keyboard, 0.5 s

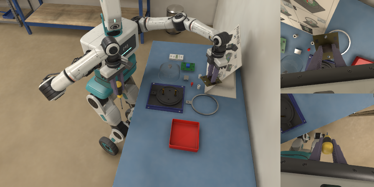R -140 768 713, 0 100 0, -67 1 -74, 29. L 365 887 894, 1 100 -1, 29 -1 -96, 31. Base. Camera 1057, -4 75 67, 100 5 0

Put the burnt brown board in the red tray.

R> x29 L> s1 x31 B 0 0 -5.8
